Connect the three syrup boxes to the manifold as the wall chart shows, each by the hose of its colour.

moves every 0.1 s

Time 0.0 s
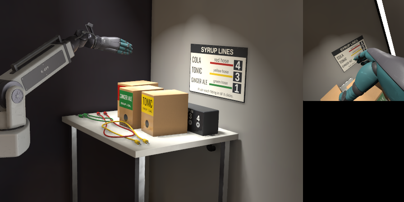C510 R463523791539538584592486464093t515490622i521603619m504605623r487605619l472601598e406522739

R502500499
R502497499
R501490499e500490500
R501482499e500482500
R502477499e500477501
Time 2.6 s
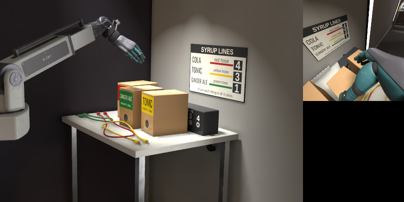C510 R482535795530577557580513441093t515490622i521603619m504605623r487605619l472602598e429504762

R524531504494506516500
R524532504494506516500
R524532504495505517500
R525532504496504517500
R523529504497503515500
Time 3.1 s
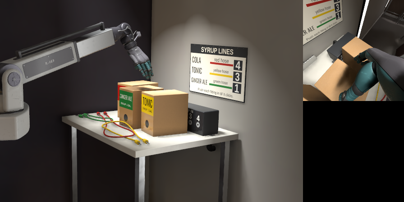C510 R494554798509588547566530431093t515490622i521603619m504605623r487605619l472602598e453510773

R521526503497503514500
R515519501498502510500
R510512500499501506500
R505505499500501503500
hold
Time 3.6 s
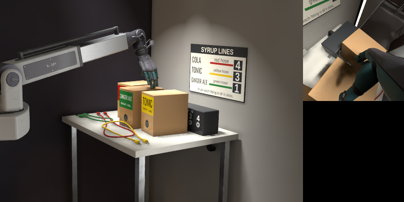C510 R501563799496590544558538428093t515490622i521603619m504605623r487605619l472602598e467514777

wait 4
R501499499
hold
hold
hold
Rt517510503i501507497m500503499r500501500
Rt545535498i502520490m500512497r499507497l499502499
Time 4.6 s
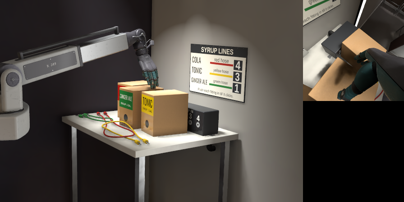C510 R501563799496590544558538428093t526495624i522608617m504607622r487606619l472602598e467514777

Rt558564481i504526483m500531486r498519490l496506496
Rt538583461i504527478m500537479r496527482l492512491
Rt500579455i503518483m501524484r496525479l491513488
Rt479552469m501511491l493512487
Rt484520490i501500499m500507493l497504496
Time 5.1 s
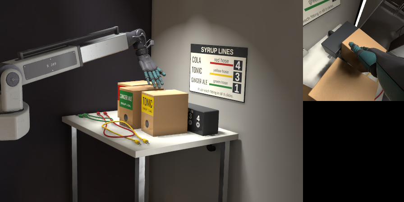C510 R501563799496590544558538428031t568596577i526639594m505644603r483638597l462617586e467514777

Rt491505499i500494506m500502497r499504495l499502498
Rt499499501i499477515m500487509r500496503l500498502
Rt502497502i498465516m500465518r502476515l502488509
Rt504495503i498462509m500455514r503460517l504472513
Rt504496502i498475502m500465507r503457509l505465509
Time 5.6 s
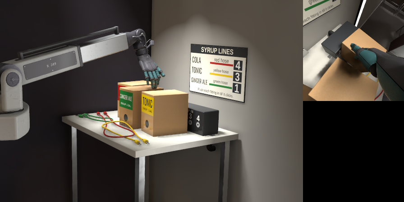C510 R501563799496590544558538428000t563597579i524598611m505608617r485609611l464598596e467514777

Rr502471502
Ri499493499m500490499r501486499l502488500
Rt501499501i500496499r500495499l501494499
Rt500500501
R502501500r500499500
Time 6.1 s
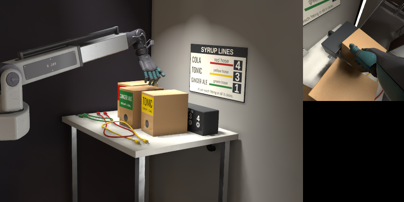C510 R501563799496590544558538428000t565596580i523589610m505593616r486587611l467577596e467514777

R502504501
R502513501
R502522501
R502528500
R501530500
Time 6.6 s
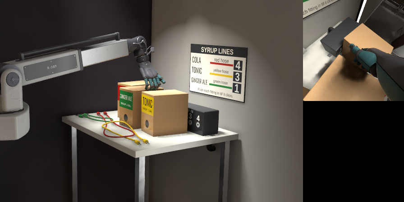C510 R502574800496590544558538428000t564596580i523589610m505593616r486587611l467577596e468522778

R498527501
R496521504
R495520510
R492510515l499496500
R487502519502501501500
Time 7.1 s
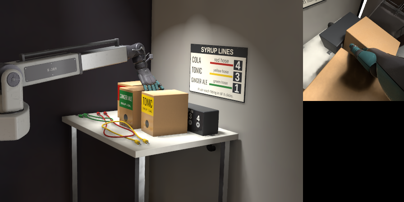C510 R500581802496591542559536428000t564596580i524591610m505595616r486592611l467584595e466530781

R485503523i500498500r500496500
R485504523i500496500m500497499r500493500l500488501
R489503518i500495500r501492500l500487501
R495502509i500495500m500497500r501493500
R499502503r501493500l500487500
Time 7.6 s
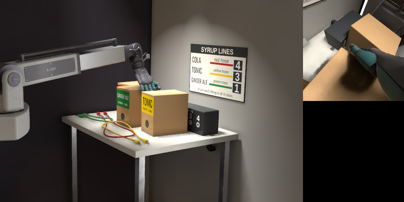C510 R496581808495590542559537428000t564596580i524590609m505593616r486589610l467581596e463530786

R500502501r500493500l500486500
R500501500i499496500r500494500
Rm500501500r500495500l500488499
Ri500501500
R498500503
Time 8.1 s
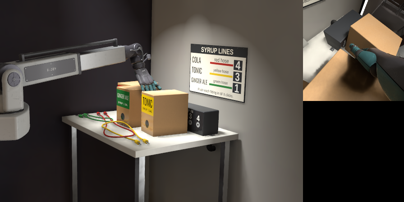C510 R497581807495590543559537428000t564596580i523587609m505592616r486584611l467576596e463530784

Ri500502500r501498500l500491499
R497500504r501499500l499491500
R496500506i500501500r501500500
R494500509l500492500
R491500513r500500501
R489501516r500499500
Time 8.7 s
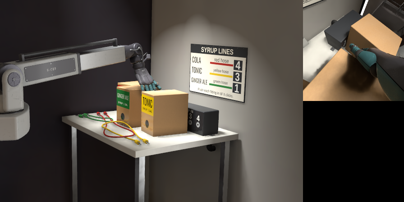C510 R497581807495590543559537429000t564596580i523588609m505593616r487587611l466578596e463530785

R489502516r500498500
R490502515r500495500l500484499
R493503511m500498500r500493500l500482499
R497503506i500495501m500497500r500492500l500480498
R499503503i500494501m500496500r500491500l501480498
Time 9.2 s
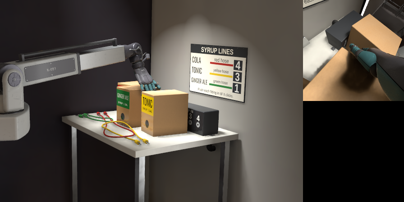C510 R496581808495590542560537429000t564596580i523591609m505594616r486590611l465581596e462530786

R499502501l501480498
Ri500496500m500499500r501494500l501482498
R496501505m500501500l500483497
Ri501500500
Ri500501500l501485497
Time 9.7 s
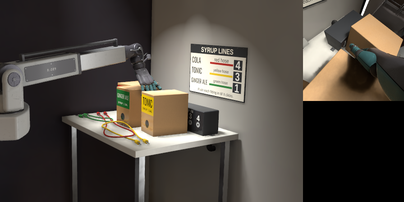C510 R497581807495590543560537429000t564596580i523586610m505592616r486584611l464574596e463530784

R495499506i500502500r500499499
R495495506i500502500l502486498
R495488505r500500499
R495477504r500501500l502486498
R497467502l502485497
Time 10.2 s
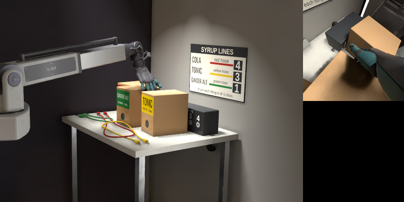C510 R497577807495590544560538429000t564596580i524588610m505592616r486585610l463576597e463526784

R500463497
R505466491500504500500r500501501
R515476479500506500500l503505501
R522486469500506500500r500501500l501512502
R526494462500506500500r500501500l501512502
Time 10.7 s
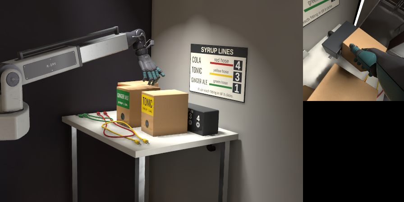C510 R502563799498589545555538426000t564596580i524588610m505592616r486586611l467569596e468514778

R528498460500506500500l501508500
R529499459500505500500
R529500459500505500500
R529500458500506500500
R527500460500505500500
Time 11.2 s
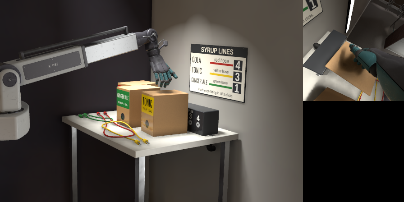C510 R518562776503589545547539420000t564596580i524588610m505592616r486587611l468577596e481514759

R525500464500505500500
R522500469500504500500
R516500476500503500500
R509500485
R505499492499501500500
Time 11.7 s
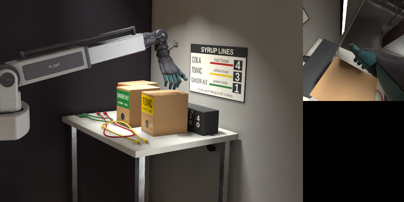C510 R528562762505589545542539418000t564596580i524588610m505592616r486587611l468577596e490514747

hold
hold
hold
R502502498
R503506496500499501500
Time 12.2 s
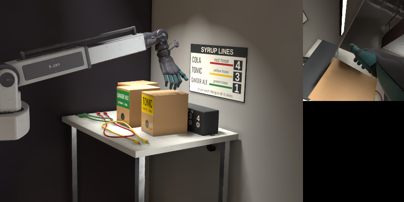C510 R528563761505589544541538417000t564596580i524588610m505592616r486587611l468577596e490514747

R503515495500498501500
R503524496500498500500
R502530497
R501532499
R499529501
